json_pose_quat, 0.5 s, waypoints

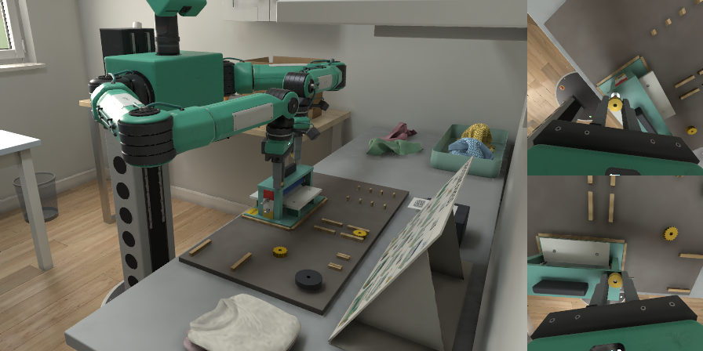R 507 -99 137, 0 0 -100, 25 -97 0, 25. L 459 91 154, -1 0 -100, 70 -71 0, 24. Base. Camera 998 -1009 546, -48 80 -36, 86 51 1
{"right": {"position": [0.507, -0.099, 0.137], "rotation": [0.000, -0.992, -0.126, -0.001], "gripper": 0.025}, "left": {"position": [0.459, 0.091, 0.154], "rotation": [0.000, -0.925, -0.380, 0.003], "gripper": 0.024}, "base": [0.000, 0.000, 0.000]}

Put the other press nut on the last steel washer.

{"right": {"gripper": 0.000}, "left": {"position": [0.460, 0.091, 0.147], "rotation": [0.002, -0.925, -0.380, -0.002], "gripper": 0.000}}
